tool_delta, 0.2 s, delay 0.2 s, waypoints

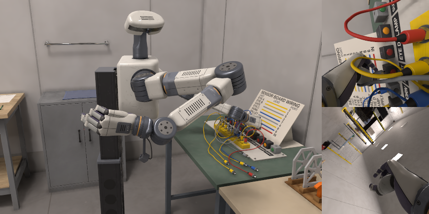R -209 258 774, -80 -25 55, -55 -8 -83, 12, tips 15 28 125, 15 66 125, 6 44 74, -10 40 66, -22 39 59. L 598 629 1628, 35 60 72, -90 0 44, 1, tips 15 -36 124, 16 -60 126, 7 -45 63, -10 -43 56, -22 -42 51. Base. Camera 710, 0 29 96, 100 0 0

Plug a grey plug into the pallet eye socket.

R500499500500500500501t500500500i500500500m500500499r500500500l500500500 L502501504500500500499t502483494i503518493m500500500r499500500l500500500 B500500500
